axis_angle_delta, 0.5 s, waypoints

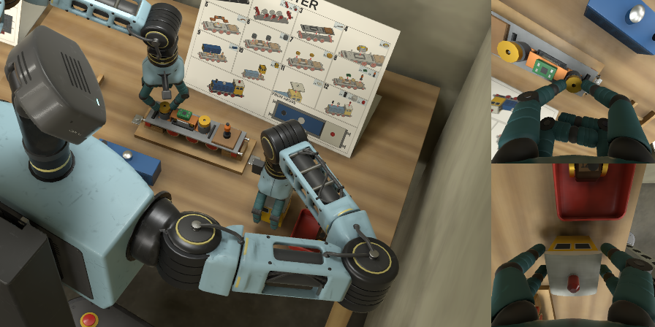R 382 -238 39, 0 0 -100, -99 -16 0, 78, tips 18 -47 131, 19 47 131, -19 47 131, -19 -47 131. L 446 72 91, 0 0 -100, -62 78 0, 18, tips 18 18 131, 19 -16 132, -19 19 81, -19 -12 104. Base. Camera -388 -540 1459, 48 24 -84, 52 -85 6

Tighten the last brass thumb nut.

right position: 0.0 0.0 0.0; gripper: 7.9; thumb: 0.0 0.0 0.0; index: 0.0 0.0 0.0; middle: 0.0 0.0 0.0; ring: 0.0 0.0 0.0
left position: 0.1 0.0 0.1; rotation: 0.01 -0.02 -1.00 4.5; gripper: 1.9; thumb: 0.0 0.8 0.0; index: 0.0 -1.0 0.0; middle: 0.0 0.2 0.4; ring: 0.0 -0.9 -1.3
base: 0.0 0.0 0.0
